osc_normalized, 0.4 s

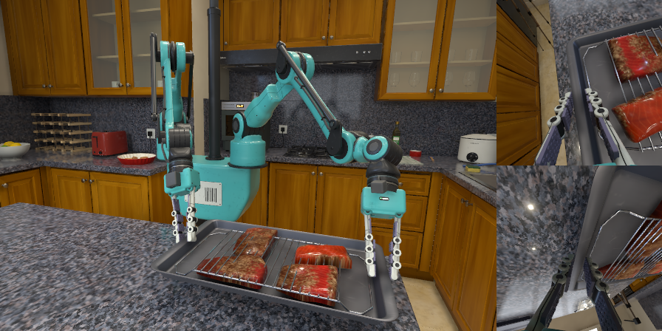R 605 204 75, 43 29 -85, 3 94 34, 20. L 614 648 74, 55 1 -84, -1 -100 -2, 25. Camera 1204 550 382, -94 -29 -19, -30 95 1

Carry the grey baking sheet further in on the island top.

[0.007, -0.424, 0.003, 0.000, 0.000, 0.000, 0.99, 0.014, -0.429, 0.005, 0.000, 0.000, 0.000, 0.98]
